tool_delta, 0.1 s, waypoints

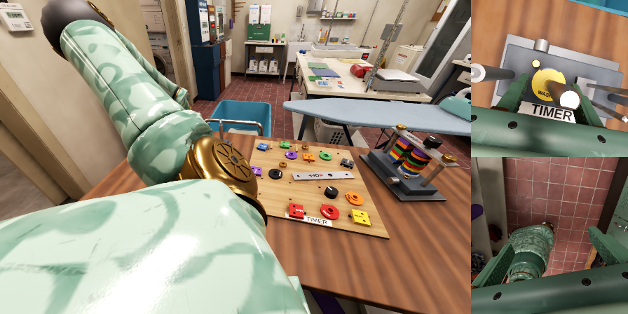R 388 300 -323, 0 100 0, 12 0 -99, 110. L -175 391 647, 9 91 41, 98 0 -22, 60. Base. Head 83 38. Camera 475, 0 62 78, 100 0 0

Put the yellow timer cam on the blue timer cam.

R500500501 L501500499501499500500 B500500500 E495500
